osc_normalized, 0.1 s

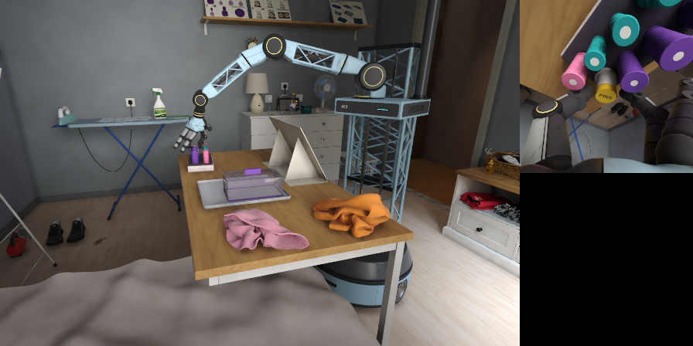R 705 -676 857, 7 -24 -97, 97 26 1, 45, tips 0 -35 175, 30 120 161, 0 33 178, -30 118 163. Base. Camera 1487 837 1223, -61 -73 -30, -77 64 0

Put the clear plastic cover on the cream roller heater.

[-0.001, 0.009, 0.049, 0.001, 0.000, 0.014, 0.40, 0.000, 0.000, 0.000, 0.000, 0.008, -0.006, 0.000, 0.000, 0.000, 0.000, 0.000, 0.000, 0.000, 0.000, 0.000]
